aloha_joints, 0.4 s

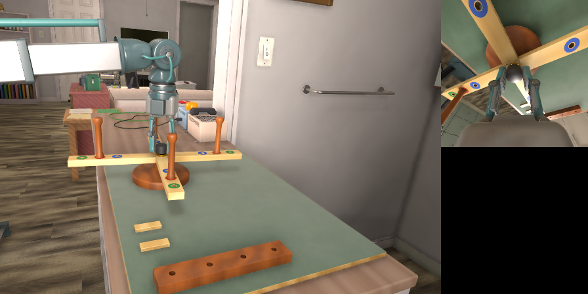R joints -4 96 148 148 0 -96 123, 800 56 101, 0 0 -100, 87 -49 0, 31. Torso joints 616. Camera 623 -686 353, 40 86 -31, 91 -40 7
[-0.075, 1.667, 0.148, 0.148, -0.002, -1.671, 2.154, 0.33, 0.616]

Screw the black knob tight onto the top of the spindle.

[-0.074, 1.666, 0.148, 0.148, 0.003, -1.669, 2.918, 0.48, 0.616]
